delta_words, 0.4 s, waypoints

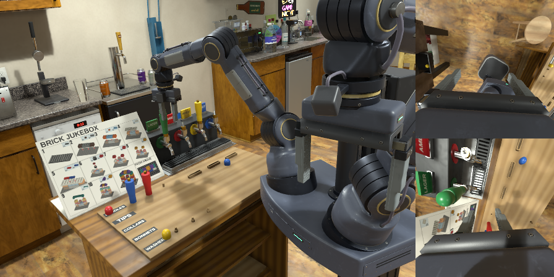R -192 419 1282, 0 100 0, 87 0 -50, 47. L 166 246 396, 0 100 0, -73 0 69, 110. Base. Camera 674, -3 38 93, 100 8 0

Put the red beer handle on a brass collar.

R left 61 down 73 near 119 ccw 28 L right 0 B500500500
